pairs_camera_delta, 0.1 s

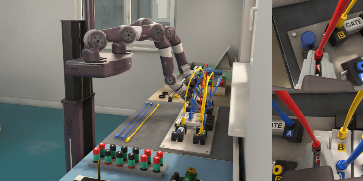R 348 90 1694, 70 70 14, -6 25 -97, 12. L 428 34 1933, 46 81 -35, -75 15 -65, 12. Base. Camera 559, 0 -97 -23

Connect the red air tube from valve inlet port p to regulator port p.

R: position x=+0 y=+0 z=-1 rotation rx=+0.0 ry=+0.0 rz=+0.2 grip=+15 | L: position x=+1 y=+0 z=+0 rotation rx=+0.0 ry=+0.0 rz=+0.1 grip=+10 | base forward=+0 left=+0 turn_left=+0.0
